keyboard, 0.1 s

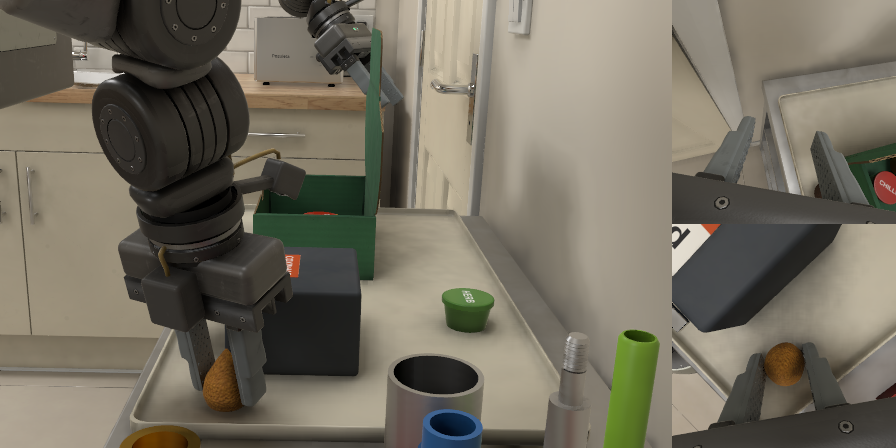R -74 271 526, 13 97 23, 87 0 -49, 34. L 78 127 1140, 61 74 -27, -40 0 -92, 52. Base. Camera 1147, 1 27 96, 100 -3 0

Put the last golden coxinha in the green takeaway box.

R> a1 r8 s1 x2
